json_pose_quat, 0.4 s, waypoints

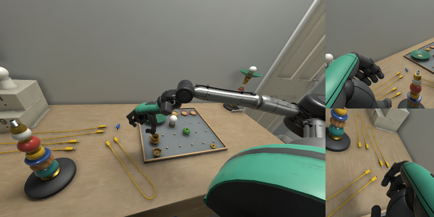R 441 -240 151, -1 14 -99, 88 48 6, 24, tips 17 19 107, 17 74 108, 6 44 74, -10 40 66, -21 39 60. L 563 209 326, -22 -58 -79, -73 63 -26, 39, tips 15 -20 124, 21 -74 125, 4 -74 125, -12 -75 122, -27 -77 109. Base. Head -41 24. Camera 172 -61 474, 58 -60 -55, -64 -76 15
{"right": {"position": [0.441, -0.240, 0.151], "rotation": [0.039, -0.508, -0.859, -0.061], "gripper": 0.024, "thumb": [0.017, 0.019, 0.107], "index": [0.017, 0.074, 0.108], "middle": [0.006, 0.044, 0.074], "ring": [-0.010, 0.040, 0.066], "little": [-0.021, 0.039, 0.060]}, "left": {"position": [0.563, 0.209, 0.326], "rotation": [0.220, 0.357, -0.876, 0.239], "gripper": 0.039, "thumb": [0.015, -0.020, 0.124], "index": [0.021, -0.074, 0.125], "middle": [0.004, -0.074, 0.125], "ring": [-0.012, -0.075, 0.122], "little": [-0.027, -0.077, 0.109]}, "base": [0.000, 0.000, 0.000], "head": [-0.714, 0.418]}

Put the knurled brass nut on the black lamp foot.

{"right": {"position": [0.377, -0.364, 0.109], "rotation": [0.018, -0.391, -0.919, -0.046]}, "left": {"index": [0.021, -0.073, 0.125]}}
